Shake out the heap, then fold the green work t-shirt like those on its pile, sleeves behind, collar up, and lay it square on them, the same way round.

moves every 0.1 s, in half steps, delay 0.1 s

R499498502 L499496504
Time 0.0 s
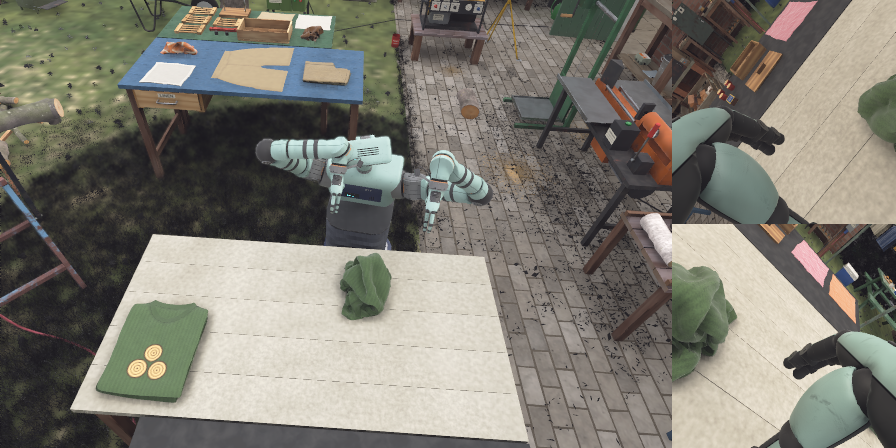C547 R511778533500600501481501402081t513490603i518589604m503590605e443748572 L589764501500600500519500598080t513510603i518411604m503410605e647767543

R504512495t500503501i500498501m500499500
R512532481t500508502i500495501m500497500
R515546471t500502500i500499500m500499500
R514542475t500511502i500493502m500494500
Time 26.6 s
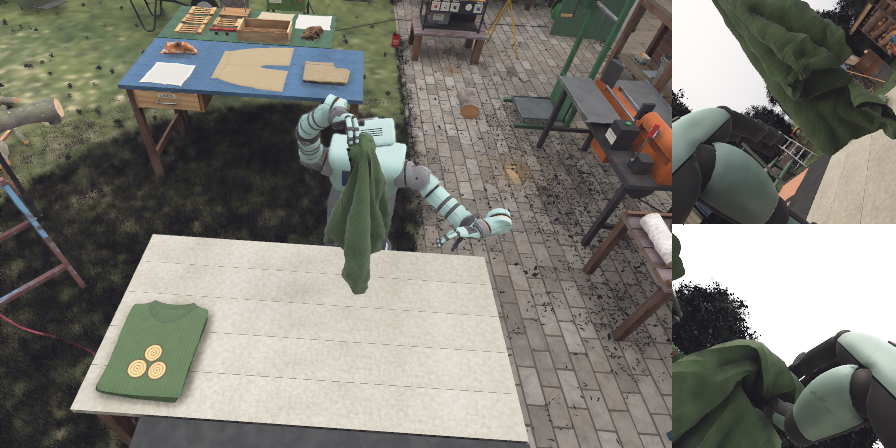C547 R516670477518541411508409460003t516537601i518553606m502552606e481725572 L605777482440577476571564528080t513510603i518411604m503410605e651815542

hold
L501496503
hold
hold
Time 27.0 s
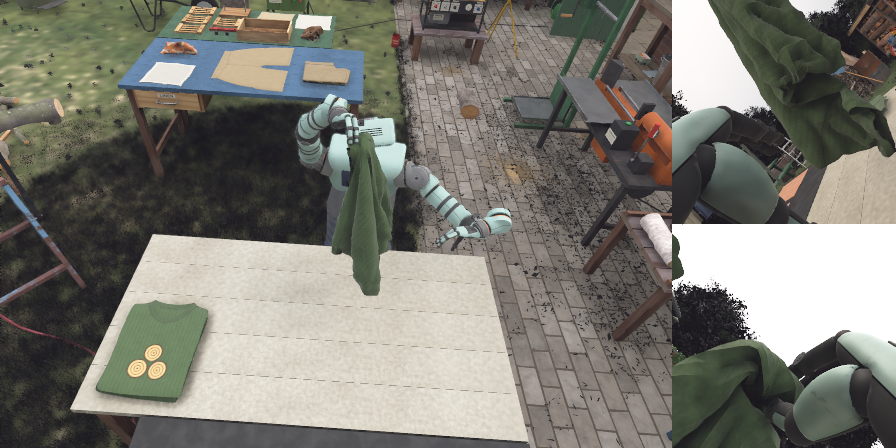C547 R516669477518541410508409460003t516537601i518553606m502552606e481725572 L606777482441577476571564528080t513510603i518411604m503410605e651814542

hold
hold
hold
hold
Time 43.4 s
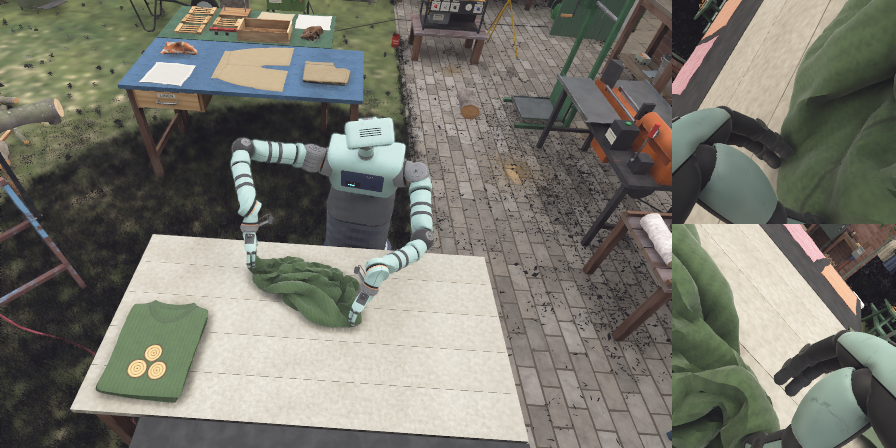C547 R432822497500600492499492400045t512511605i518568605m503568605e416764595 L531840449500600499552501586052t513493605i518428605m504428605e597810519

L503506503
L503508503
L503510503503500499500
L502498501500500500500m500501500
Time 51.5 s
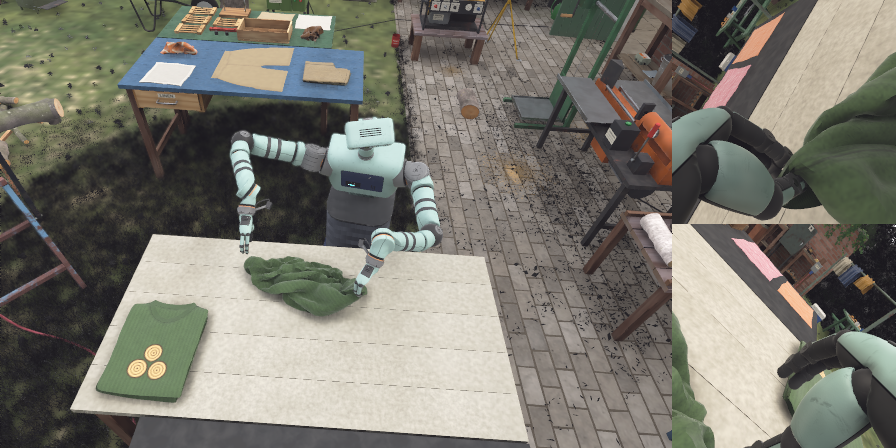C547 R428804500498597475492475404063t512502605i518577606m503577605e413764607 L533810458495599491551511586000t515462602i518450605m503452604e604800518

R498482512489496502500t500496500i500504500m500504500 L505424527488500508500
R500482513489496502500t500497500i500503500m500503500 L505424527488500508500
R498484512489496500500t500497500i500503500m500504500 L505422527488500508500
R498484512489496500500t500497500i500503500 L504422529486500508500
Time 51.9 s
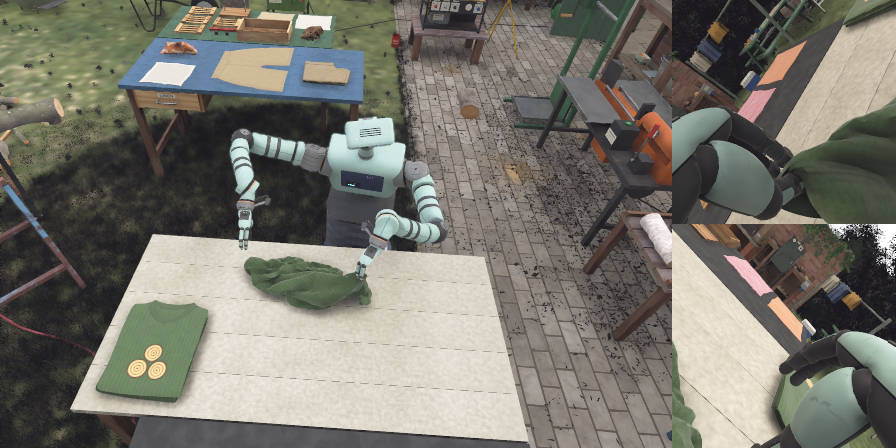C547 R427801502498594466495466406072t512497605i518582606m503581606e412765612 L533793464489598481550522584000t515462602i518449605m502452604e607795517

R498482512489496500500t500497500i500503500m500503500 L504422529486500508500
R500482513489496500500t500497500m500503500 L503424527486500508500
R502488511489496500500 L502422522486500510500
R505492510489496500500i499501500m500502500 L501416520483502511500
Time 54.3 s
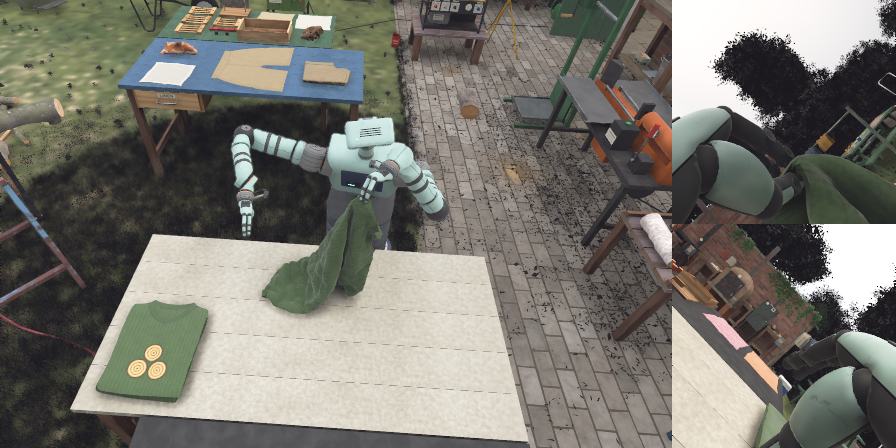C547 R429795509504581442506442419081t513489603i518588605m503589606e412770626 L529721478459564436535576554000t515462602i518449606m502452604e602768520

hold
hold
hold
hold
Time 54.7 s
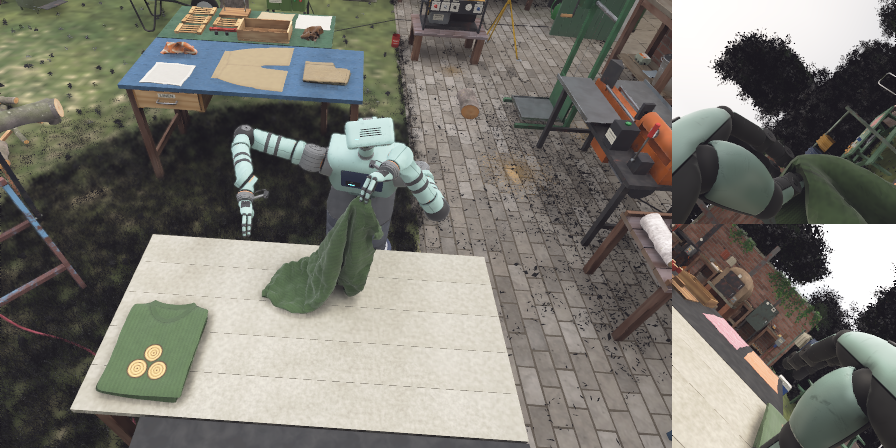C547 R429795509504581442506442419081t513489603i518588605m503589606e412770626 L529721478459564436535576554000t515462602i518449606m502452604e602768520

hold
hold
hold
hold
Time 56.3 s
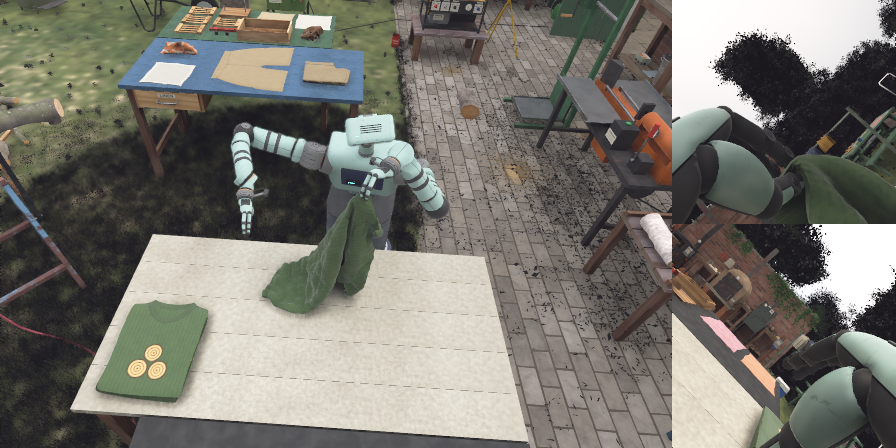C547 R429791509504580441506441420081t513489603i518588605m503589606e412768627 L529717478459564435535577554000t515462602i518449606m502452604e602765521

R502446505e505436493 L504450506499500502500e499454519
R501442503e503438493 L503444503e497450520
R502442501e503444493 L504444501e495448519
R502454501e503452493 L504454500e498458516
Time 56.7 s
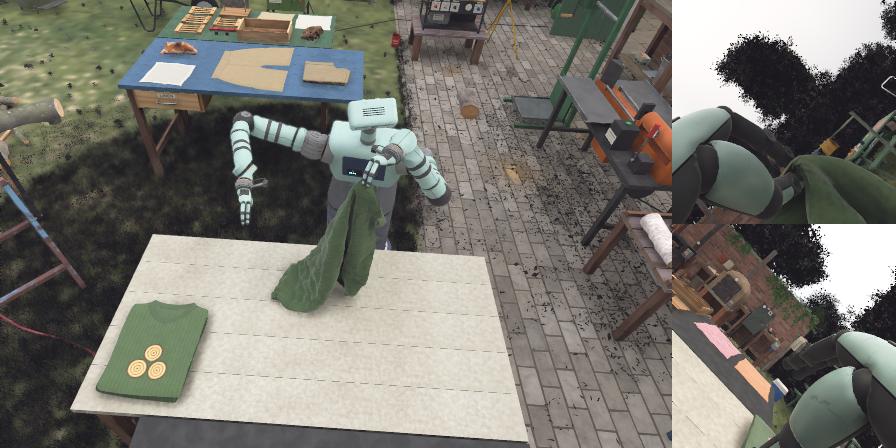C547 R429781510504580441506441420081t513489603i518588605m503589606e413755627 L530707480458564435535577554000t515462602i518449606m502452604e602754525

R502462501e500458494 L502464501e497466514
R502464501e500462494 L502464501e497466514
R504462501e500466496 L503462503e499464515
R503464503e500468496 L505466504e500468513
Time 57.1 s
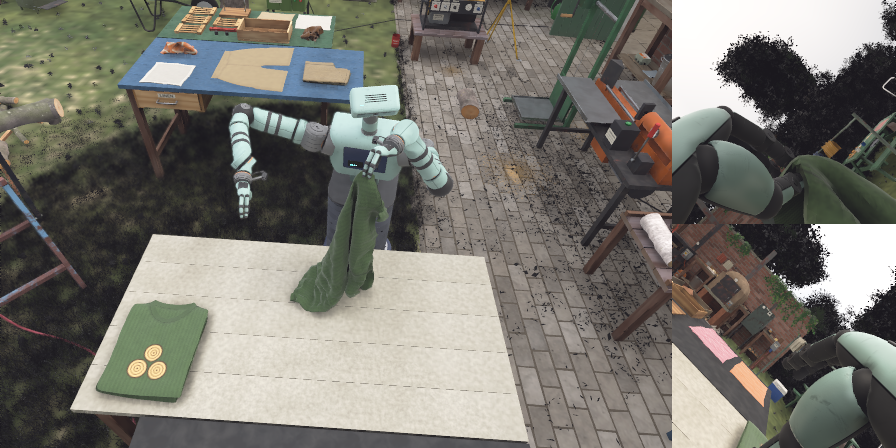C547 R429772510504581441506441420081t513489603i518588605m503589606e413745627 L529698479458564435535577554000t515462602i518449606m502452604e602745529

R501464503e500466494 L503466503e498468512
R502460501e500464494 L504460501e495464513
R502460501e500464494 L504460500e497462514
R502460501e500464494 L504460501e497462514
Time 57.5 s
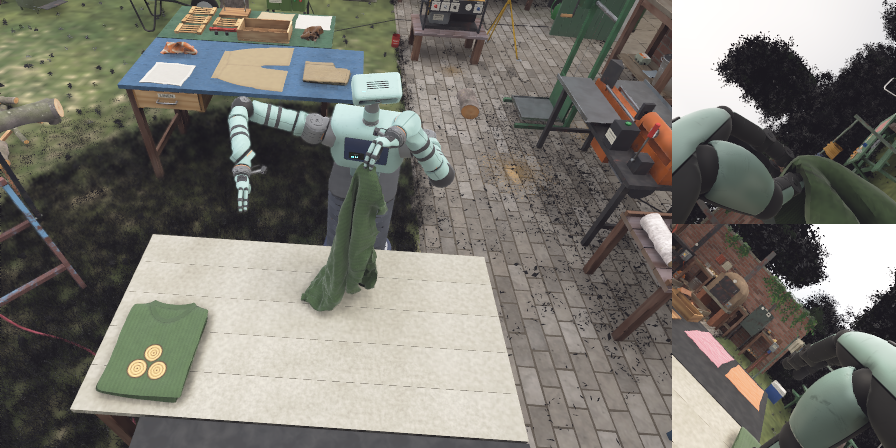C547 R429764510504581441506441420081t513489603i518588605m503589606e413737627 L530689479458564435535577554000t515462602i518449606m502452604e601737532

R504456501e500462494 L504458501e495460513
R502454501e502462494 L502456501e495456513
R502462501e500468494 L502464501e496462511
R502462501e500470494 L504464500e494464511
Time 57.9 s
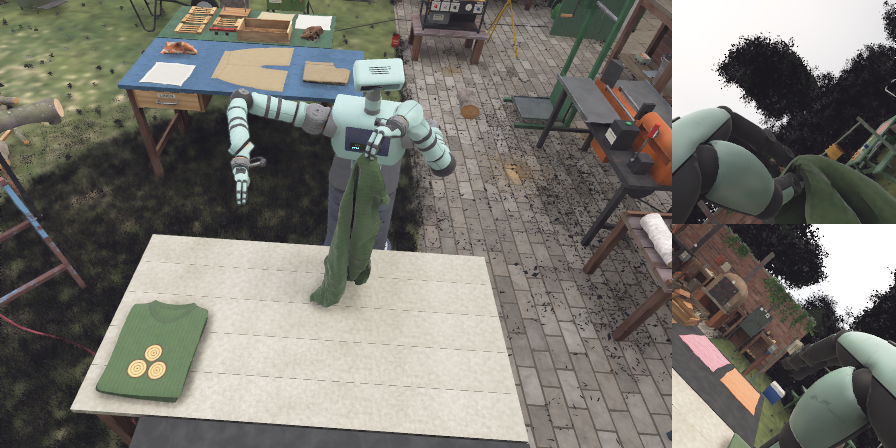C547 R429755510504580441506441420081t513489603i518588605m503589606e414728627 L529680479458564435535577554000t515462602i518449606m502452604e601728535

R502458501e500466494 L504458500500500500500e493460512
R502460501e500466494 L503460499e494460511
R504466501e500470494 L503466499e495464509
R504476501e500478494 L504476501e495476507
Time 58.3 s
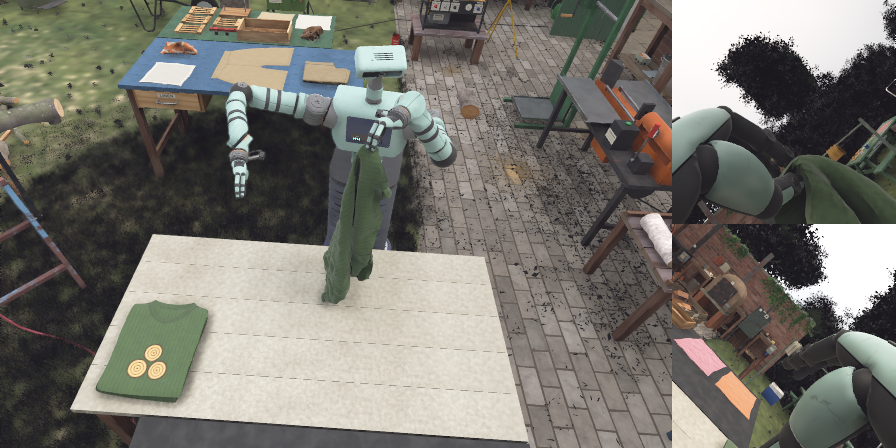C547 R428747509504581441506441420081t513489603i518588605m503589606e414721627 L529672478459564435535577554000t515462602i518449606m502452604e600719537

R503486499e498492493 L504488500
R503494499e498506493 L503494499
L502496501502500501500
hold
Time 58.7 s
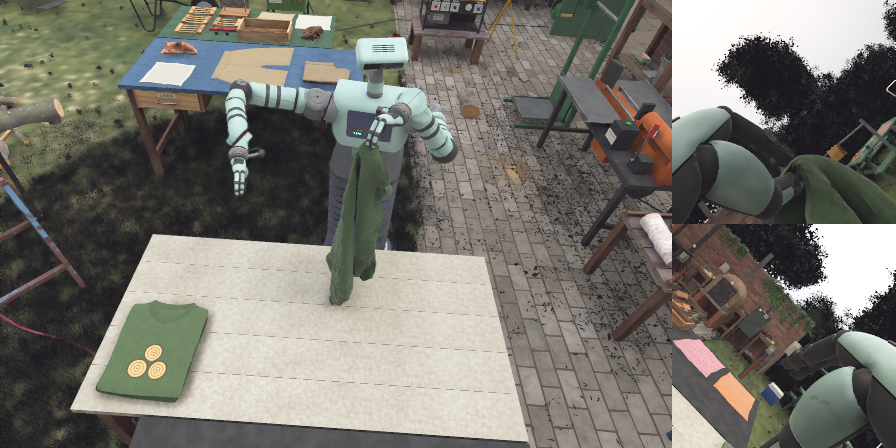C547 R428746509504581441506441419081t513489603i518588605m503589606e413718626 L529671478459564436535576554000t515462602i518449606m502452604e600716538

R503490503500500500500
hold
R505494504
hold
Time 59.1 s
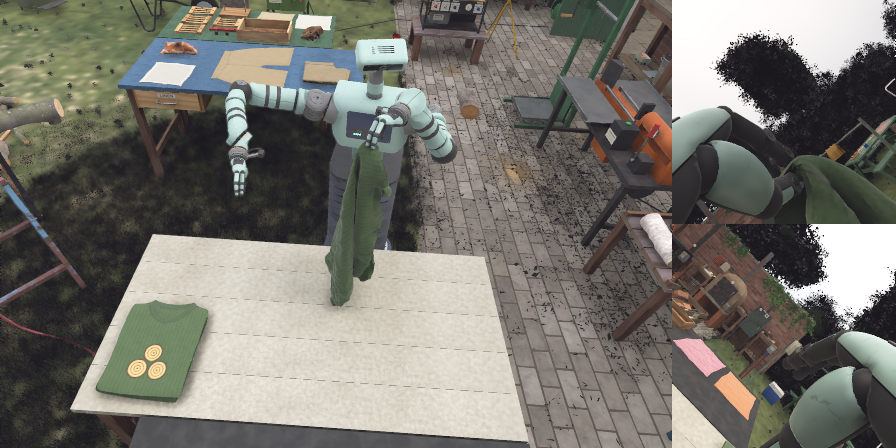C547 R428745509504581441506441419081t513489603i518588605m503589606e413719626 L529671478459565436535576555000t515462602i518449606m502452604e600716538

hold
hold
hold
hold
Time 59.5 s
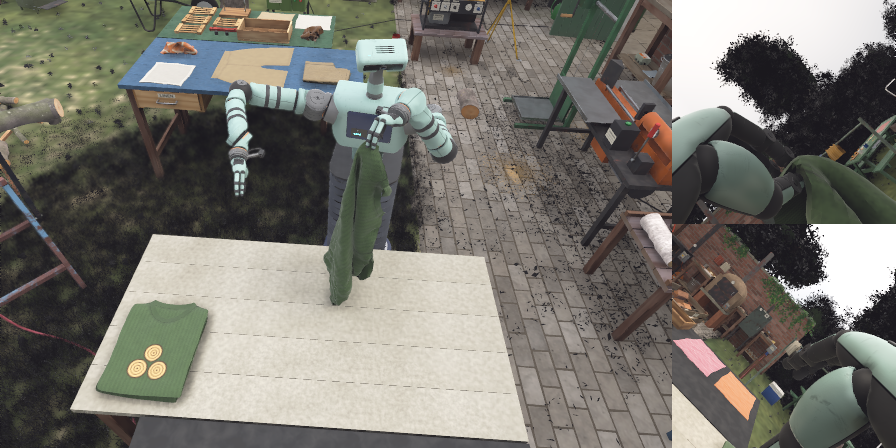C547 R428745509504581441506441419081t513489603i518588605m503589606e413719626 L529671478459565436535576555000t515462602i518449606m502452604e600716538

hold
L505496504
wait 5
R507496503500500496500
R512494502500500487500
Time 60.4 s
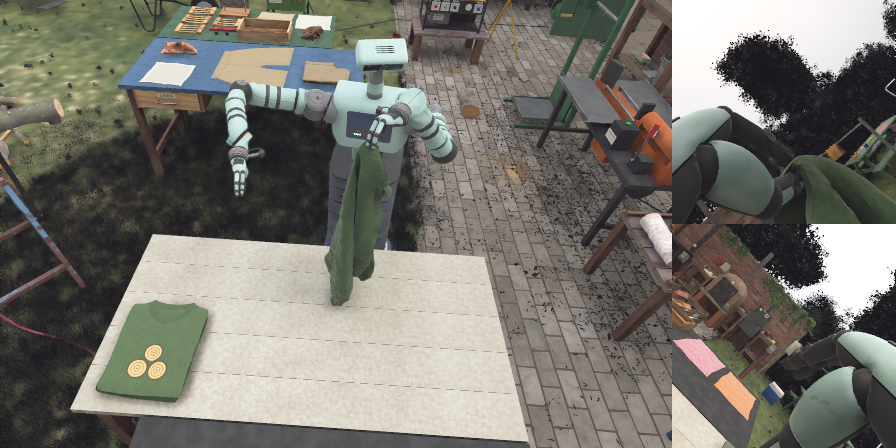C547 R428745509504581441506441419081t513489603i518588605m503589606e413719626 L529671478459565436535576555000t515462602i518449606m502452604e600716538

R516492502501502479500
R522492500502502471500
R528490500501502462500
R530486499503502452500
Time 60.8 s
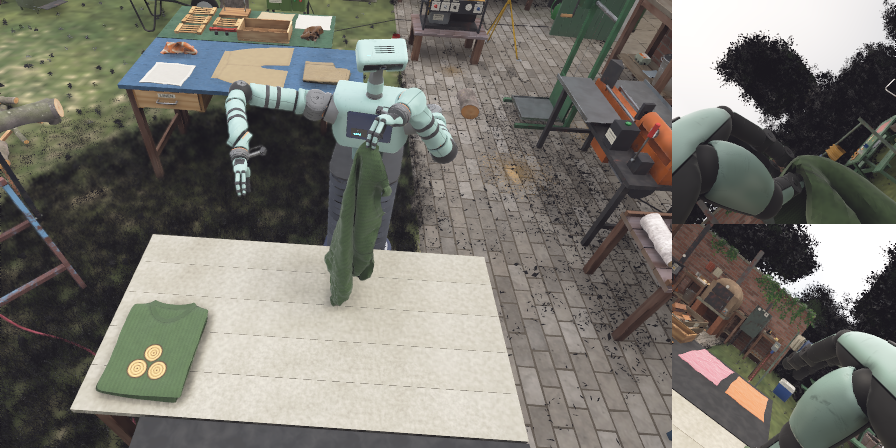C547 R432744509519579442494442419081t513489603i518588605m503589606e413719626 L529671478459565436535576555000t515462602i518449606m502452604e600716538

R535482498504502444500
R535476498504504438500
R536470496505504429500
R534466496508506422500
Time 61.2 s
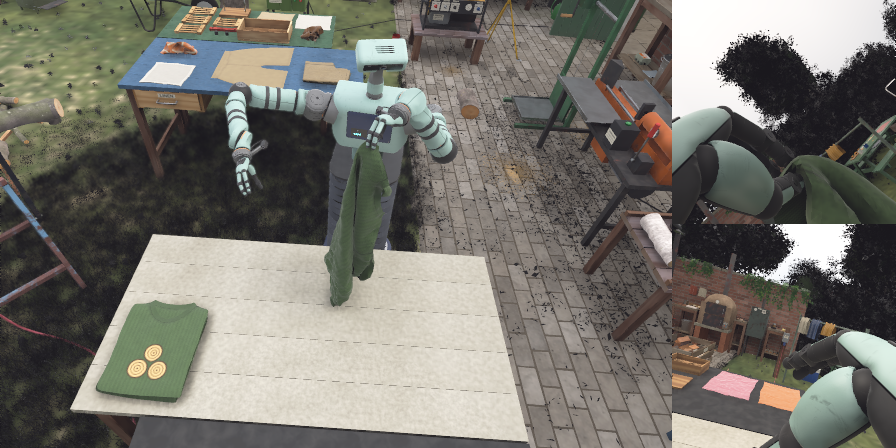C547 R440740508550566444468454417081t513489603i518588605m503589606e413720624 L529671478459565436535576555000t515462602i518449606m502452604e600716538

R528460494508506416500e500508487
R522456491509508409500
R514454490511510402500
R504456489514510396500
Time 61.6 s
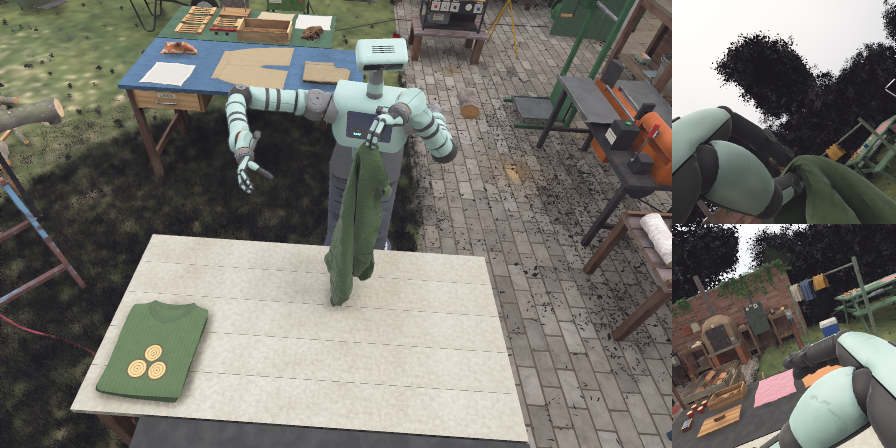C547 R446730506579524443444491418081t513489603i518588605m503589606e413722623 L529671478459565436535576555000t515462602i518449606m502452604e600716538

R494456487515510392500
R484462485516512389500
R474472484520514386500
R466482483523514383500e500510487
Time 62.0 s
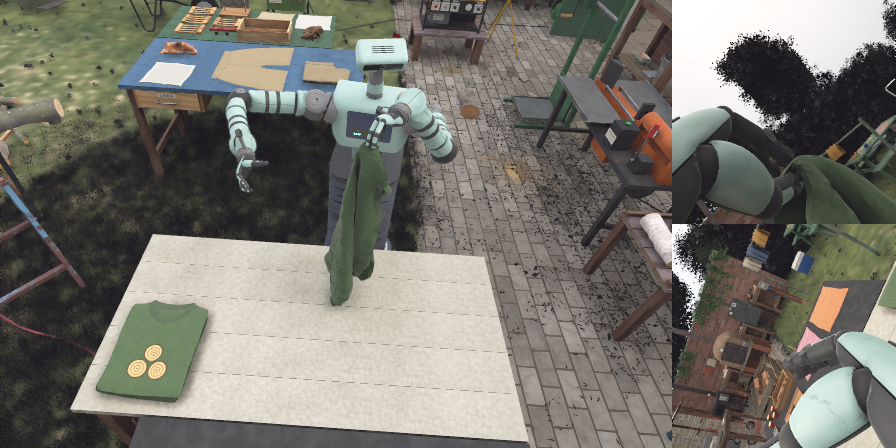C547 R443721502569466436454548425081t513489603i518588605m503589606e413725620 L529671478459565436535576555000t515462602i518449606m502452604e600716538

R461496483524514379500e499524487
R461514485527514378500e500526487
R464526488529514378500e501520485
R467540490531514379500e501518485
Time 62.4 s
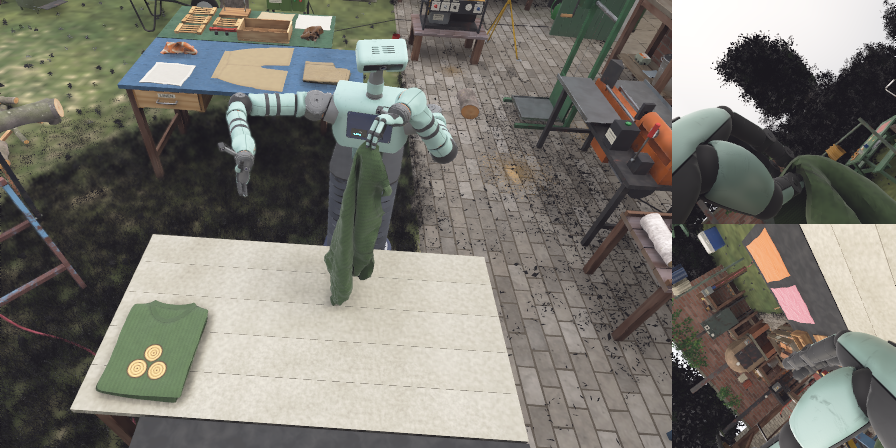C547 R432721497514440421510580441081t513489603i518588605m503589606e413728618 L529671478459565436535576555000t515462602i518449606m502452604e600716538

R471548493534516380500e502516490
R473556498536518383500e501520492
R479560505537522390500e502518490
R487568512540522393500e502518490
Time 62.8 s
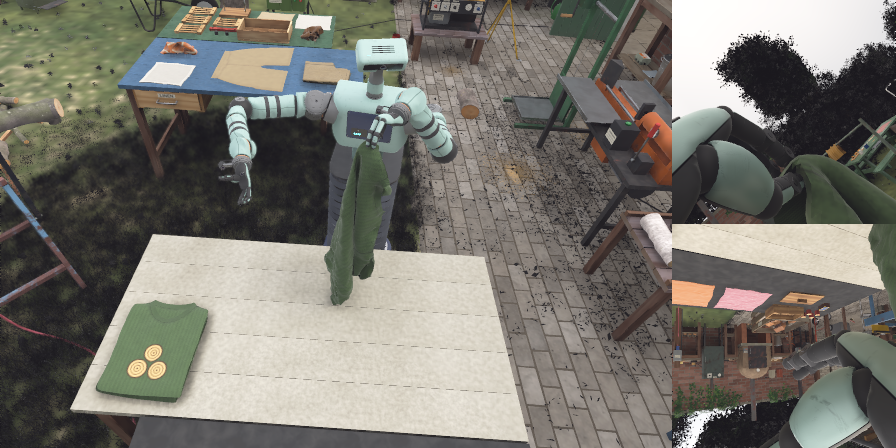C547 R423734495461476411569556454081t513489603i518588605m503589606e413732617 L529671478459565436535576555000t515462602i518449606m502452604e600715538

R494560517541520398500e501516496
R500554523542518405500e501518496
R506548530542514411500e501520498
R514538535540510417500e500516500
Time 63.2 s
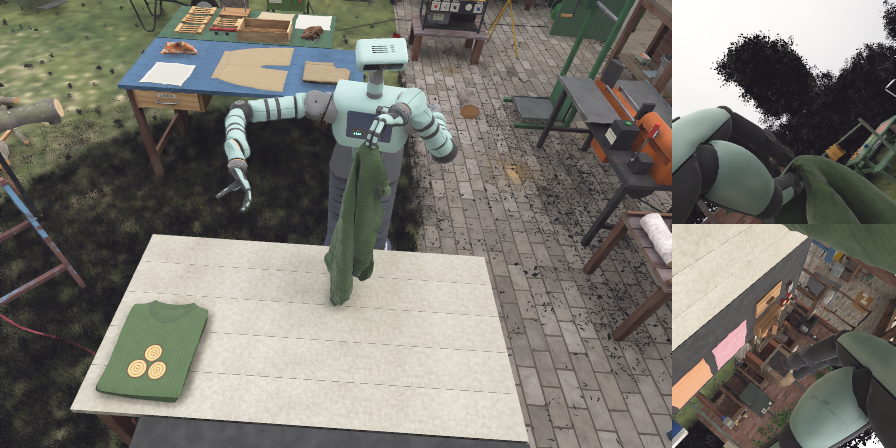C547 R421750499453539421587508452081t513489603i518588605m503589606e413736616 L529671478459565436535576555000t515462602i518449606m502452604e600716538

R523522536539506421500e501520496
R527510536534502427500
R532498535528498431500
R532486535524496436500
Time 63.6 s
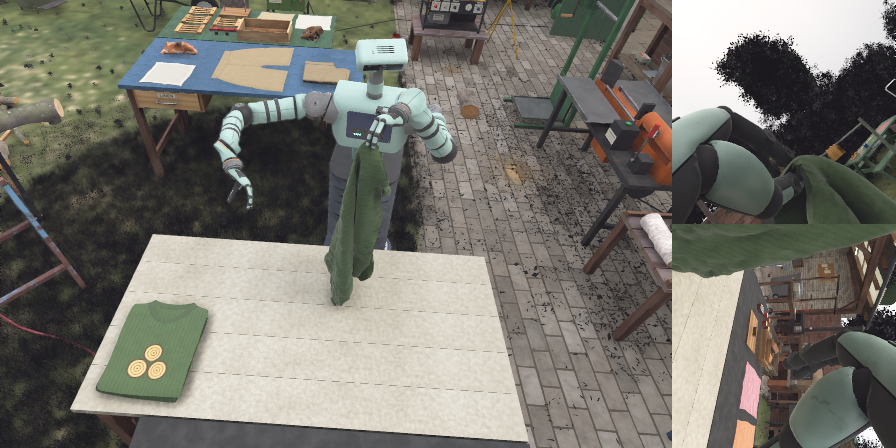C547 R425756507481575436581476447081t513489603i518588605m503589606e413739617 L529671478459565436535576555000t515462602i518449606m502452604e600716538

R530480533521492444500
R527476531517490451500
R522472527512490457500
R517474523509492465500
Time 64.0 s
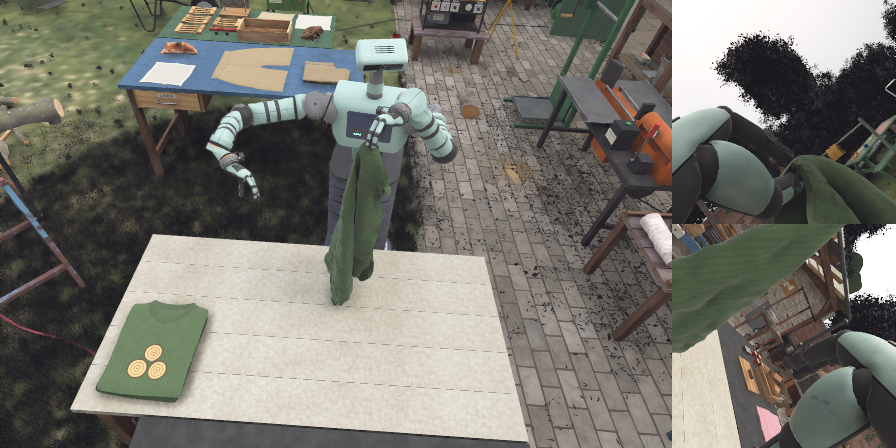C547 R433753515523584451566449445081t513489603i518588605m503589606e413741618 L529671478459565436535576555000t515462602i518449606m502452604e600716538

R514476520509494471500
R511478517506494479500
R508484514503494486500
R505490508501496492500
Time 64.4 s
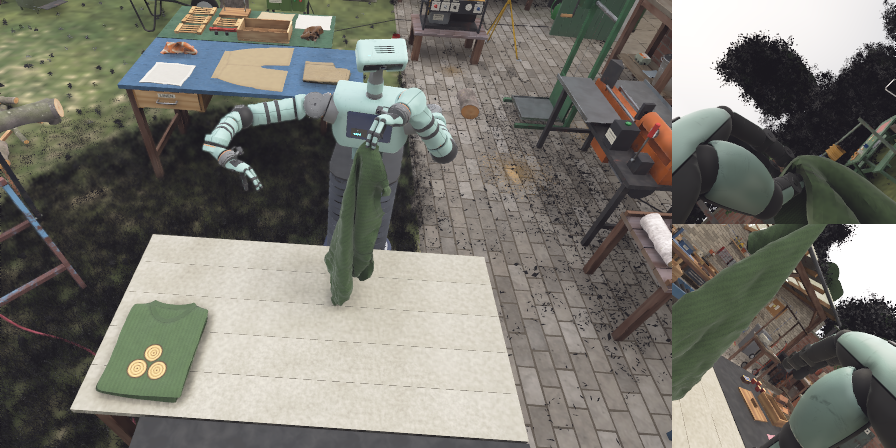C547 R436748519542580457558440445081t513489603i518588605m503589606e413742619 L529671478459565436535576555000t515462602i518449606m502452604e600716538

hold
hold
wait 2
R505494504
hold
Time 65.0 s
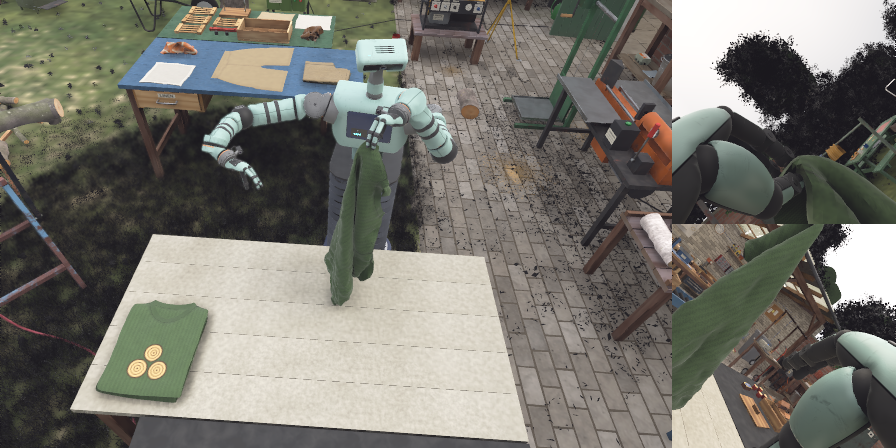C547 R436748519544579457557439445081t513489603i518588605m503589606e413743619 L529671478459565436535576555000t515462602i518449606m502452604e600716538

hold
hold
R504496501 L506460507492500503500
L508422512486500508500
L508410514483500511500
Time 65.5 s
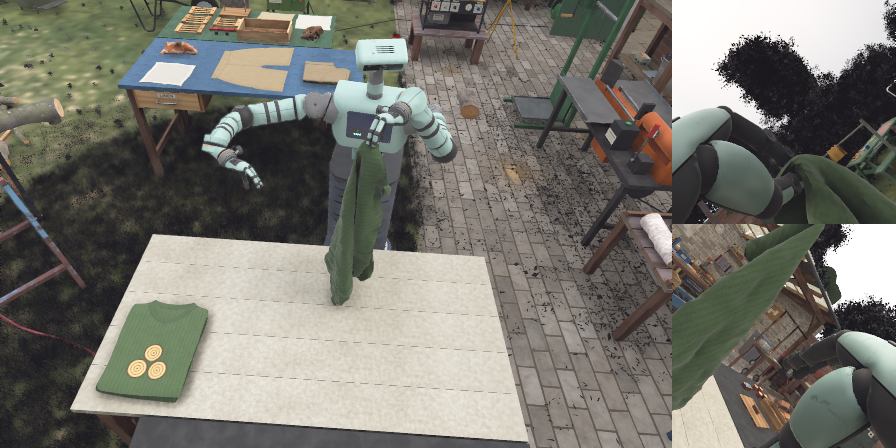C547 R436747519544579457557439445081t513489603i518588605m503589606e413743619 L529668478458563435534578553000t515462602i518449606m502452604e600714539

L508410514483500511500
L508412514483500511500
L508412512483500511500
L511414511483500511500
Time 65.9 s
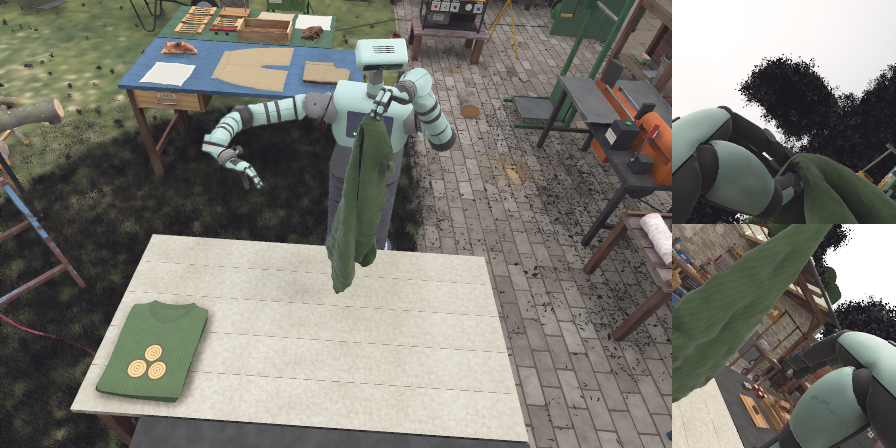C547 R436747519544579457557439445081t513489603i518588605m503589606e413743619 L530648480454552428528586543000t515462602i518449606m502452604e596704542

L510414512483500511500
L508412512483500511500
L510428512485500511500
L521514506491500507500
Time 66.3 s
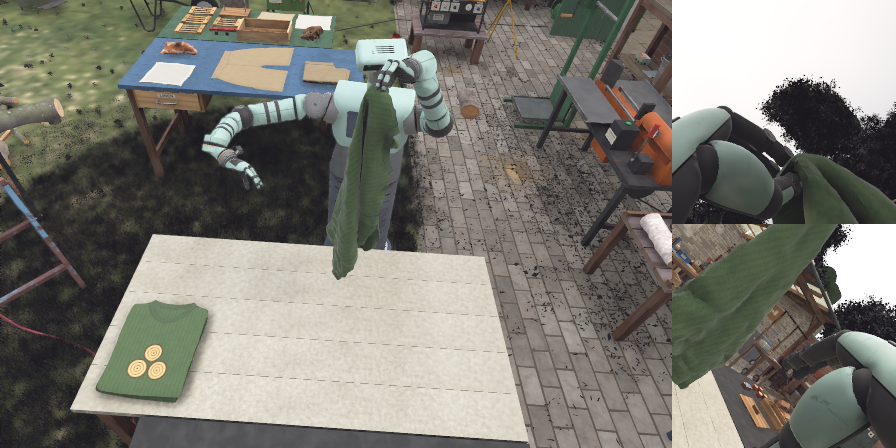C547 R437747519544579457557439445081t513489603i518588605m503589606e413743619 L531629481450539423522592532000t515462602i518449606m502452604e592694548

L535606498
L535614492
L522558493499500502500
L499478504
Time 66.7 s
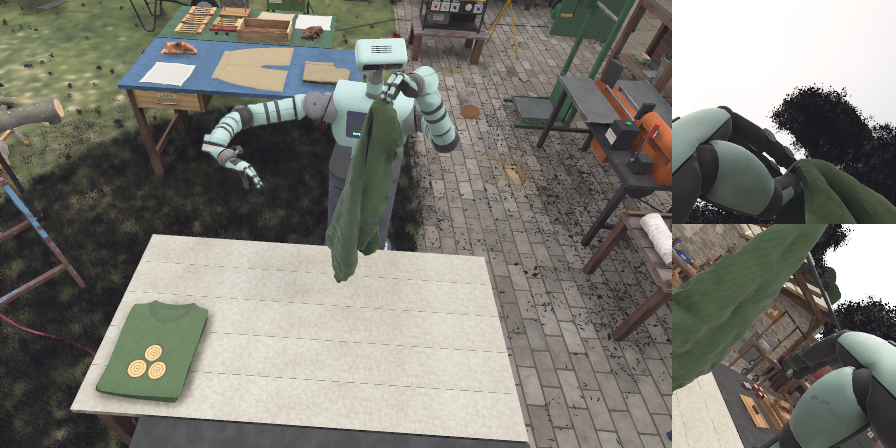C547 R437747519544579457557439445081t513489603i518588605m503589606e413743618 L536642481449534421519594528000t515462601i518449606m502452604e601709540

L475400514
L465364519
L477406517
L499476508
